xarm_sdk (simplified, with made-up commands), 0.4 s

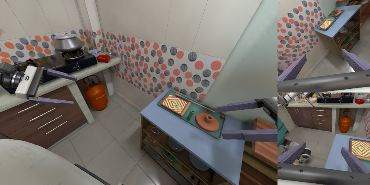R 450 -143 914, -10 83 -56, 97 -4 -23, 128. L 356 486 901, 62 -54 -57, -77 -54 -33, 128. Head 25 41. Camera 147 35 1218, 68 31 -66, 42 -91 0
right.set_servo_cartesian([449.8, -142.5, 913.7, -157.8, -53.1, 69.8])
right.set_gripper_position(850)
left.set_servo_cartesian([355.7, 486.3, 900.7, -149.5, -48.8, -79.1])
left.set_gripper_position(850)
head.move(24.7, 41.3)

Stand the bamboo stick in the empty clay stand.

right.set_servo_cartesian([471.2, -69.9, 913.9, -158.0, -53.1, 78.9])
left.set_servo_cartesian([280.5, 536.0, 900.9, -149.6, -48.7, -70.1])
